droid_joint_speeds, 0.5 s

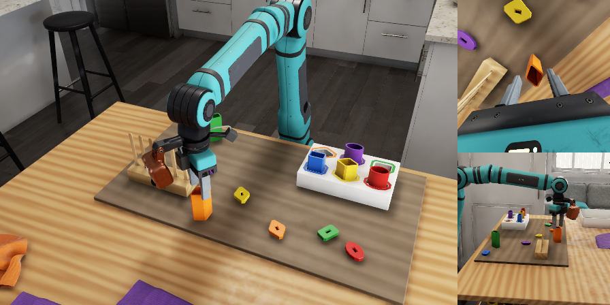R joints -10 8 89 0 83 33, 727 123 978, 0 0 -100, 38 93 0, 52. Camera 1287 686 1652, -62 -52 -59, -62 78 -4

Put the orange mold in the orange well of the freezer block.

[0.00, 0.00, 0.05, 0.00, -0.05, 0.00, 0.52]
